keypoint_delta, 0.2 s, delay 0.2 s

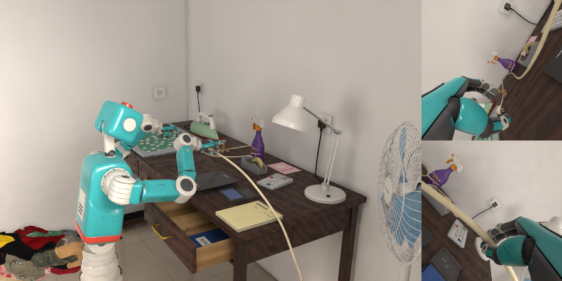R 15 506 1544, 50 82 29, 71 -58 41, 0, tips 11 30 80, 15 39 83, 2 38 83, -11 95 65, -25 81 56. L -170 495 1738, 30 88 38, -76 46 -46, 30, tips 10 -11 82, 15 -51 83, 4 -51 82, -7 -26 44, -14 -26 39. Camera 832, 0 28 96, 100 0 0

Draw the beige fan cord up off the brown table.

R494502501502500501501499501t501508496i499494498m500495497 L594497466457495522472512503t500500500i500500501m500500500r500500500l500500500
